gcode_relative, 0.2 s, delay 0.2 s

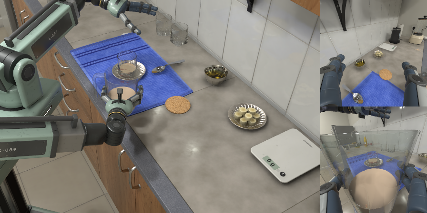R 361 340 1030, -23 97 -11, 97 22 -3, 106, tips 0 -63 146, 12 62 147, -12 59 147. L 382 558 1196, 95 -9 -29, -12 -99 -8, 126, tips 0 75 145, 12 -74 147, -12 -74 147. Camera 732 -617 1864, -18 73 -67, 97 25 2

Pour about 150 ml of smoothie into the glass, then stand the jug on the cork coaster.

T1 G91 G1 X-27.6 Y23.9 Z0.4 A-2.6 B5.9 C5.1 S91.5
